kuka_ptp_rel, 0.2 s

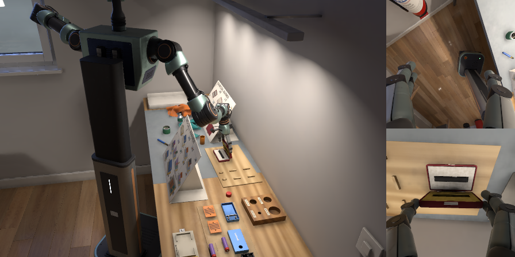R joints -19 38 94 29 -71 -34, 334 -464 86, 7 -12 -99, 78 63 -2, 118, tips 0 -68 146, 12 65 146, -12 68 146. L joints -23 111 128 -88 59 -48, 366 377 373, 0 0 -100, 0 -100 0, 126, tips 0 75 145, 12 -74 147, -12 -74 147. Torso joints 925. Base. Camera -1196 -839 1061, 82 31 -49, 36 -93 1

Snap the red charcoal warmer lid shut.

R: PTP_REL {A1 -0.01, A2 -0.10, A3 0.08, A4 -0.10, A5 -0.07, A6 0.03}
R: GRIP(100.2)
R: SET_thumb({thumb_x 0.0, thumb_y 1.9, thumb_z -0.1})
R: SET_index({index_x 0.0, index_y -1.3, index_z 0.5})
R: SET_middle({middle_x 0.0, middle_y -1.1, middle_z -0.2})
L: PTP_REL {A1 -0.07, A2 0.18, A3 0.00, A4 0.08, A5 -0.16, A6 0.03}
